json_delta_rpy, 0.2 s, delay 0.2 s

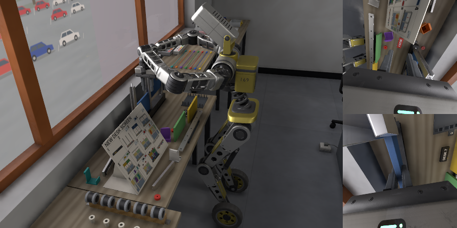R 556 -135 213, 0 0 -100, -100 0 0, 11. L 421 299 348, 0 0 -100, 100 -1 0, 34. Base. Camera -208 1697 1055, 29 -82 -50, -95 -31 -4

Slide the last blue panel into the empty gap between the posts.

{"right": {"position": {"x": 0.0, "y": 0.1, "z": -20.8}, "grip": 0.00}}
